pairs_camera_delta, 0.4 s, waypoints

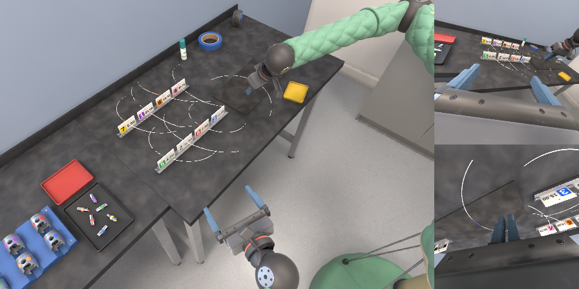R 123 -199 1035, -31 29 91, -76 49 -42, 7. L 30 146 715, -44 -59 67, 88 -43 20, 110. Camera 826, -1 -57 -82

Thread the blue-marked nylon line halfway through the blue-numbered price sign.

R: position x=+49 y=+8 z=+8 rotation rx=-2.9 ry=+17.0 rz=+18.8 grip=+2 | L: position x=+0 y=+0 z=+0
